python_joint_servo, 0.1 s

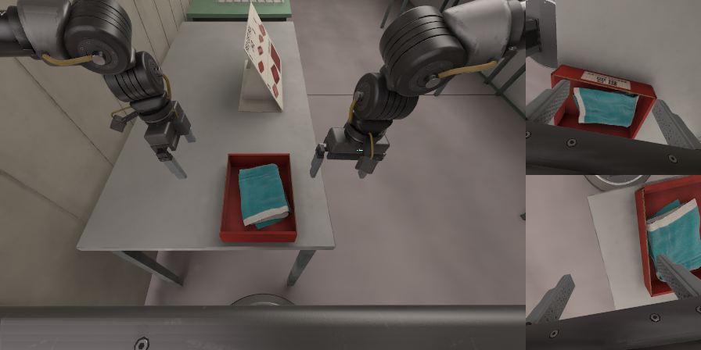R joints 115 29 -116 126 -62 10 3, 435 -179 1007, 0 8 -100, -3 100 8, 110. L joints 107 34 -105 113 -70 14 80, 485 191 1009, -3 -16 -99, 100 0 -3, 110. Torso joints 755. Base. Head 0 55. Camera 123 0 1440, 57 0 -82, 0 -100 0
right.servo_j([2.014, 0.503, -2.028, 2.191, -1.081, 0.178, 0.046])
right.gripper.move(0.110)
left.servo_j([1.861, 0.593, -1.840, 1.967, -1.230, 0.237, 1.395])
left.gripper.move(0.110)
torso.move(0.755)
base.move(0.000, 0.000, 0.000)
head.move(-0.001, 0.959)

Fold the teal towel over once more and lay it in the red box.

right.servo_j([2.061, 0.563, -2.044, 2.213, -1.080, 0.210, 0.035])
left.servo_j([1.896, 0.637, -1.831, 2.053, -1.254, 0.224, 1.431])
